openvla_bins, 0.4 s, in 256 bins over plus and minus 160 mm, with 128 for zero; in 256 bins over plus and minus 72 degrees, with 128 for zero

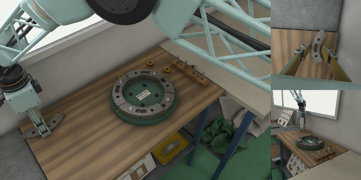R -361 135 879, 4 66 75, -57 -60 57, 58. Base. Camera 1585, -5 -67 -74

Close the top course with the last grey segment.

129 132 134 128 128 128 84 128 128 128
